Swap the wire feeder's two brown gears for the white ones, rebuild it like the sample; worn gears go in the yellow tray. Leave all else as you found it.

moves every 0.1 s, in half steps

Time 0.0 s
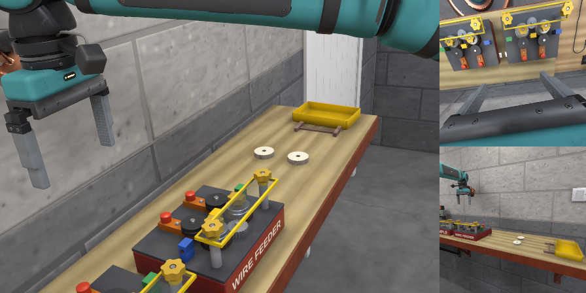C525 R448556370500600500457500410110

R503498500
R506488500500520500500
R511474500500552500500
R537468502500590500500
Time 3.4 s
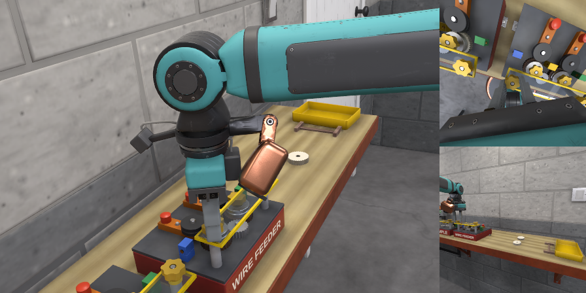C525 R489588372500600500497500600027

hold
R501498499500490500500
R500498497500450500500
R499498499500406500500
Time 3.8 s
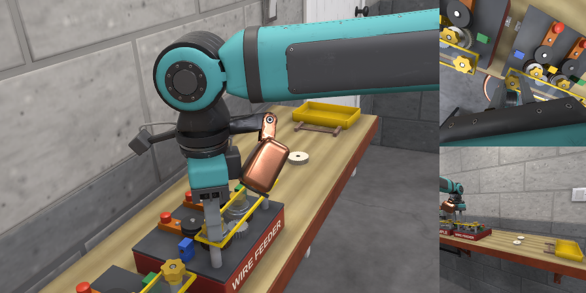C525 R489588372500600500482500598026

R499498499500374500500
R499498499500366500500
R500498497500364500500
R500498497500364500500
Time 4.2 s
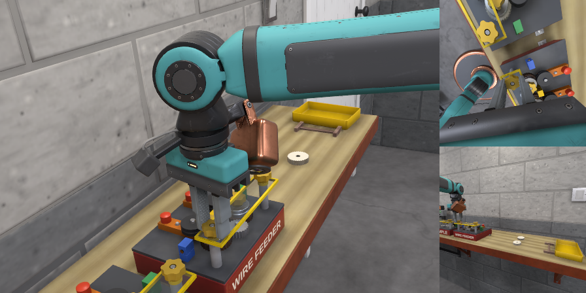C525 R489588373500600500418500557026

R502498496500362500500
R502498496500362500500
R502498496500362500500
R503498494500364500500
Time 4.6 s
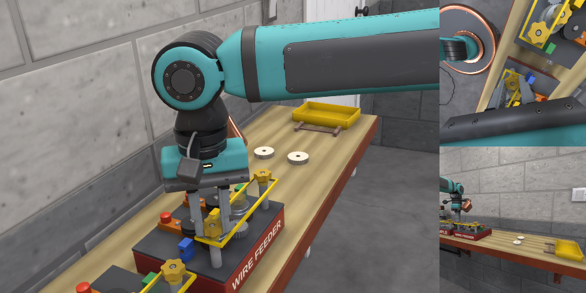C525 R489588373500600500402500478026

R503498494500364500500
R503498494500364500500
R504498496500362500500
R504498496500362500500
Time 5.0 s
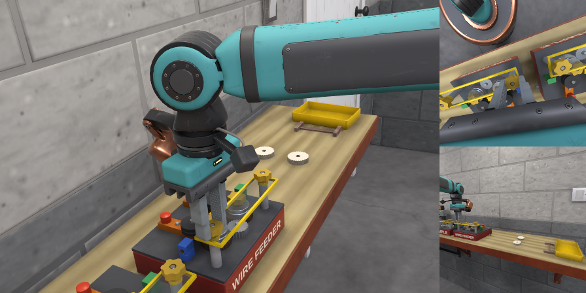C525 R489588373500600500449500414026

R504498496500362500500
R506498497500364500500
R506498497500364500500
R506498497500364500500
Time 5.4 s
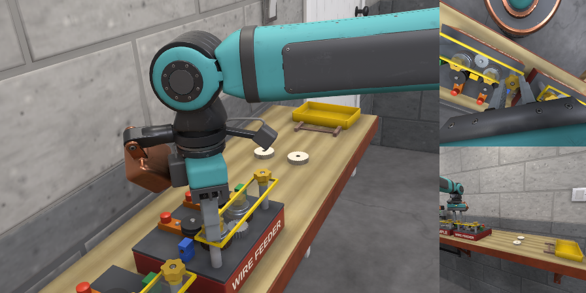C525 R489588372500600500527500404026

R506498497500362500500
R506498500500362500500
R506498500500362500500
R506498500500364500500
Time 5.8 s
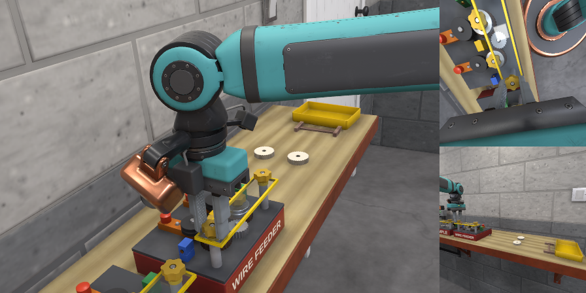C525 R489588372500600500589500454026

R504498502500364500500
R504498502500364500500
R504498502500364500500
R501498501500364500500
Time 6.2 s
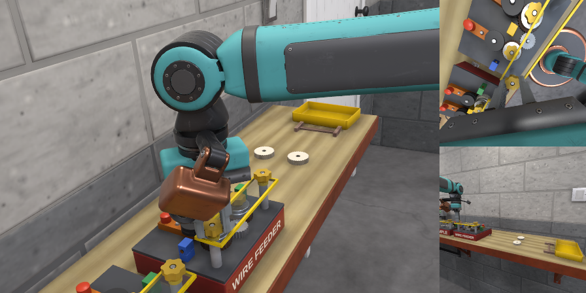C525 R489588372500600500595500533026

R501498501500362500500
R501498501500362500500
R501498501500386500500
R500498500500432500500
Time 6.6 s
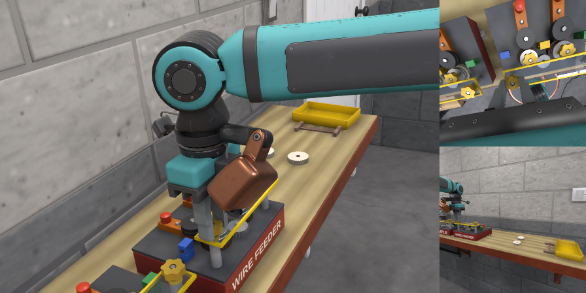C525 R489588372500600500547500588026

R500498500500472500500
hold
hold
hold
R500498500500500500514
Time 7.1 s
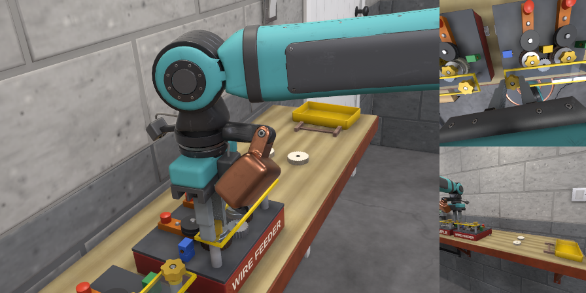C525 R489588372500600500541500591026

hold
hold
hold
R501498499500524500500
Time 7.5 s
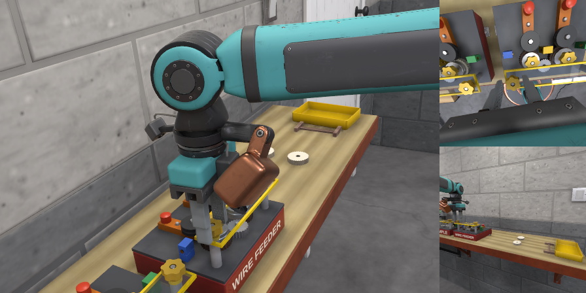C525 R489588372500600500541500591040

R501498499501568501500
R501498499501608501500
R503498500500630500500
R503498500499634501500
